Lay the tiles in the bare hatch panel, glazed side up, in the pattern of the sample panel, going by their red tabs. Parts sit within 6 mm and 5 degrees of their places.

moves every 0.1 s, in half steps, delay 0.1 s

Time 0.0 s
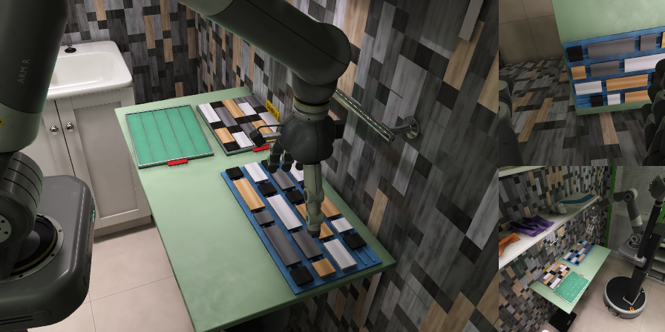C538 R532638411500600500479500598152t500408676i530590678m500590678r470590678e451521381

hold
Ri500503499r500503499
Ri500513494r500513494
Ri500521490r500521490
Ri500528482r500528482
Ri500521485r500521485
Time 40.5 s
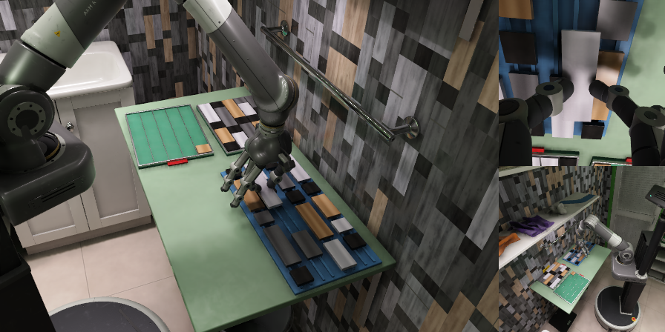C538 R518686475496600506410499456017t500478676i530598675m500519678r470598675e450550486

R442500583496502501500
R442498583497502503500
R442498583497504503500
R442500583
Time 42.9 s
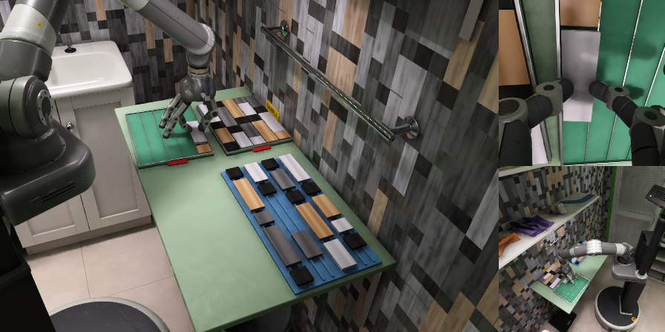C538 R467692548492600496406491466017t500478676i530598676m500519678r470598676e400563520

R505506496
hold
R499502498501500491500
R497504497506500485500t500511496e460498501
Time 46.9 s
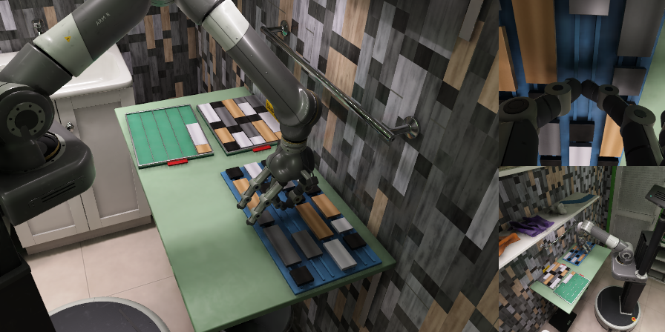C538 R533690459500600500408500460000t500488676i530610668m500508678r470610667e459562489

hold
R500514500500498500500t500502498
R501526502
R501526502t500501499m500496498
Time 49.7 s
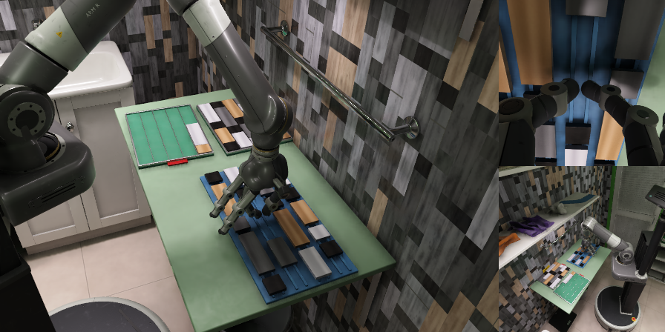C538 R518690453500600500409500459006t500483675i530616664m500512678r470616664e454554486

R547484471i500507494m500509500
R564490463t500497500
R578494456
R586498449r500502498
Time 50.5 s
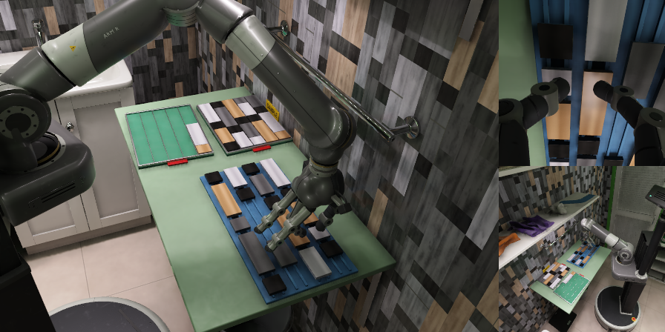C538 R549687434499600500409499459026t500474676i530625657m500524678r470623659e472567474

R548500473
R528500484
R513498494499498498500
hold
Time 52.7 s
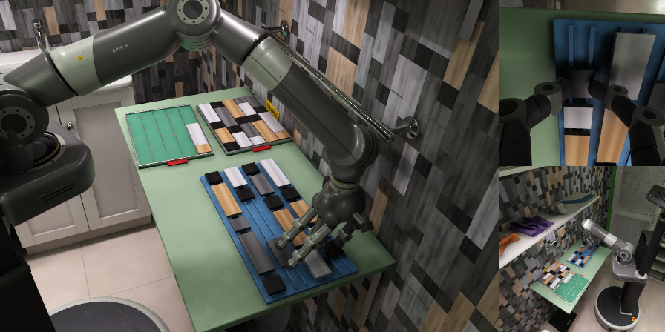C538 R558692428501600500408501461017t500477676i530621660m500517678r470619662e479577467

R498492501i500492506r500494504
R499484503i500492506r500498502
R491480511i500492505
R483480525i500492505r500502499
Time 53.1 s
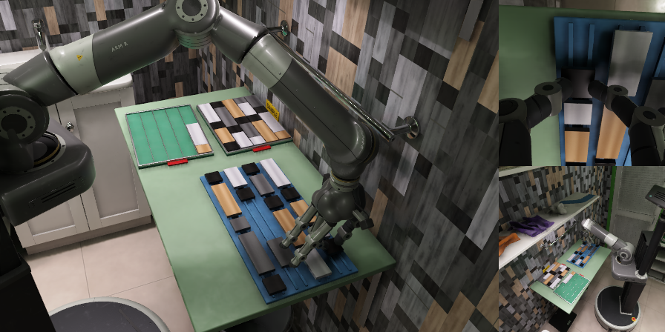C538 R558690429501600500408501461017t500477676i530612667m500517678r470607671e479576467

R471484544i500492505
R459490559499502503500i500492505
R450494570i500492505
R445498578
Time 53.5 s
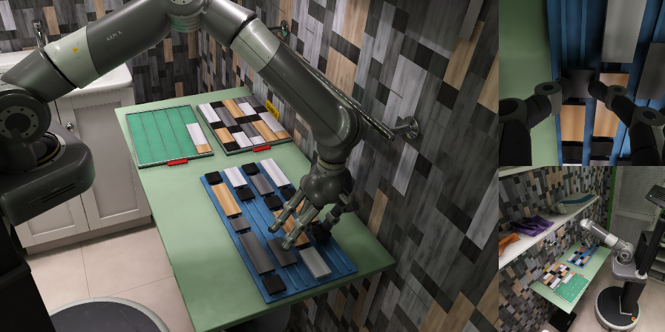C538 R550687440500600500408500462017t500477676i530603673m500517678r470608671e473570474

R442500583
R442500583499502503500
R442500583
R442500583
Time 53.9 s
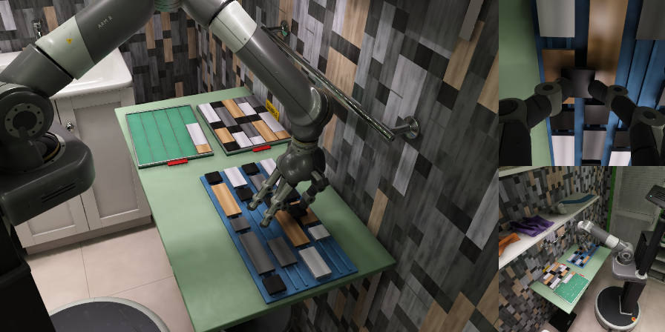C538 R537687458500600499407499463017t500477676i530599675m500517678r470607671e462564486

R441500582499500504500
R441498582
R441500582
R441500582501502502500
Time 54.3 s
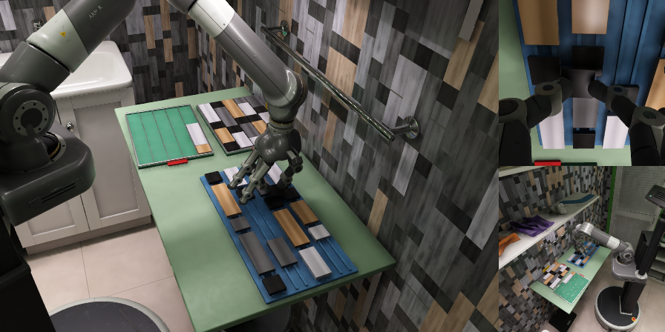C538 R524687476498600499407498463017t500477676i530599675m500517678r470607671e450560497

R442500583
R442500583499500503500
R442500583499500503500
R441500582
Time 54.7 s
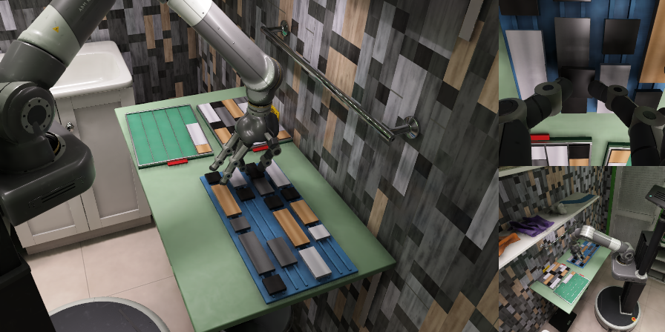C538 R511687495497600498407497464017t500477676i530598675m500517678r470607671e437558505

R441500582501500502500
R441500582499502503500
R443500581499502503500
R444500583
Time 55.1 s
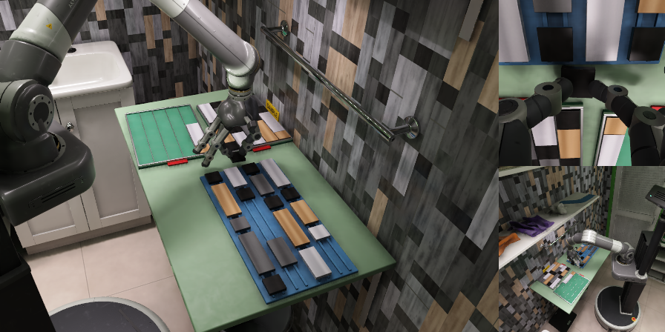C538 R498687513496600498407496465017t500477676i530598675m500517678r470607671e424558512

R442498583501500502500
R442498583e457504515
R441500582501500502500
R443500581501500502500
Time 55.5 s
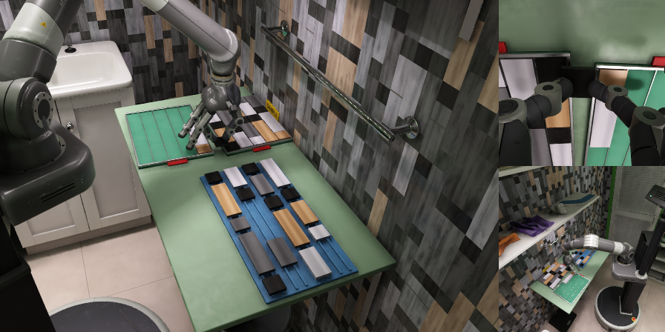C538 R485687532495600498406495465017t500477676i530598675m500517678r470607671e412560516

R441500582499502503500
R442500583
R442502583501500502500
R443504579501500502500
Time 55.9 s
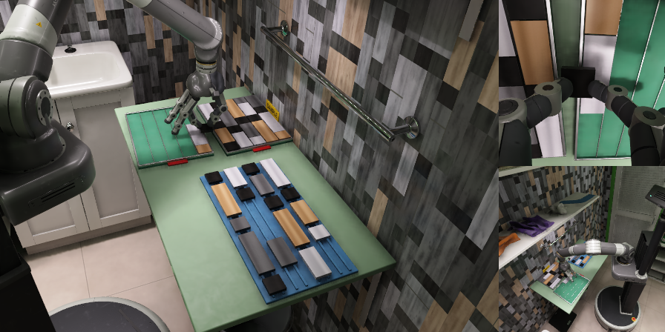C538 R472687550494600497406493466017t500477676i530598675m500517678r470607671e402563520

R450506570501500502500e460536520
R459508559e462540519
R471506544501502502500e469534515
R482504527e475530513
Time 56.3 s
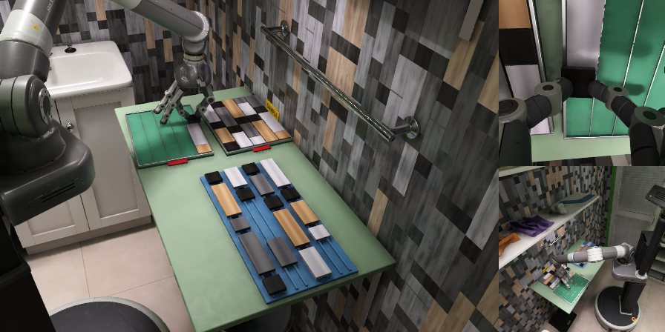C538 R461689565493600497406492466017t500477676i530598675m500517678r470607671e393570524

R491502511e486518507
hold
hold
hold
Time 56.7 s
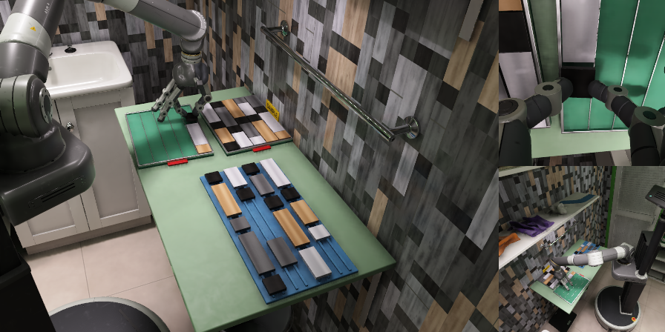C538 R460689568492600497406492467017t500477676i530598675m500517678r470607671e389575526

R496510501503498501500
R494520502
R497520499
R501514497
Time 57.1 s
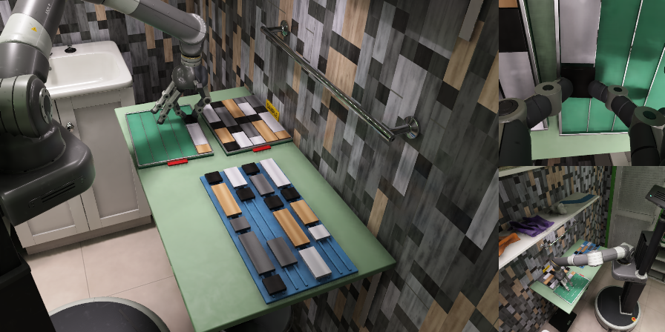C538 R459692568492600498406491466017t500477676i530598675m500517678r470607671e390575526

R503506497
R506502498
R501504497502500493500
R497504497504500486500
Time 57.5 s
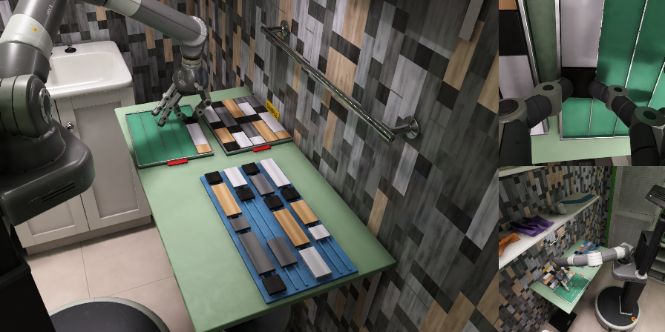C538 R460693568492600498406492466017t500478676i530598675m500518679r470607671e390576526

R495504498504500488500t500509497i500506496m500486494r500505496
R497504499502500493500t500502499i500518488m500497498r500512490
Rt500497500i500519488m500504499r500512491
Ri500518487m500505500
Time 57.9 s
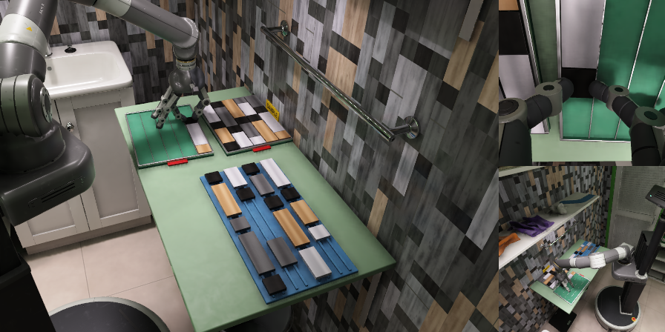C538 R459693567500600500406500466017t500478676i530608669m500519678r470610669e384576526

Rt500496500i500513490m500505500
Rt500496500r500505496
R500500500t500496501m500501500r500505496
R500492500t500496501r500505496
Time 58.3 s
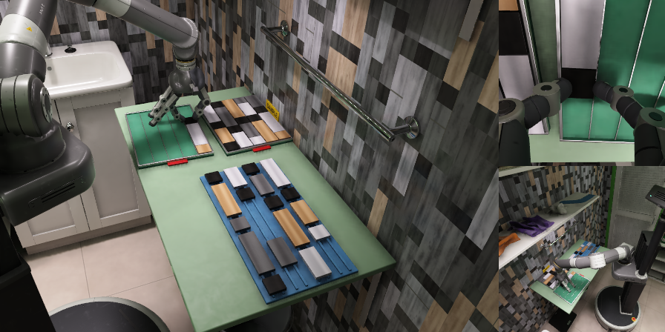C538 R459694567500600500406500466024t500476675i530625657m500523678r470618663e384576526

R501484497r500505496
R508478487t500499500r500505496
R517474475t500501500
R531476460
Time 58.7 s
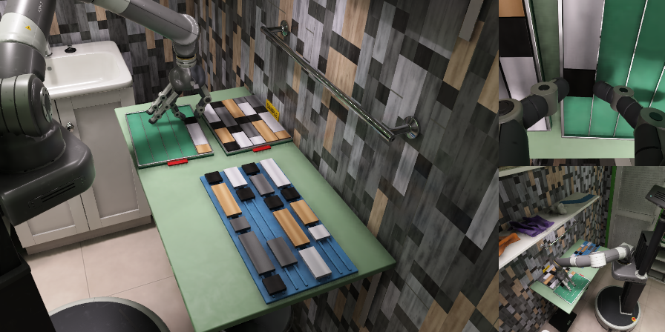C538 R461690565500600500406500466027t500473676i530625657m500523678r470623658e384574525

R540484444500498500500r500502498
R551492432t500501500
R556498424500498500500
R559500418
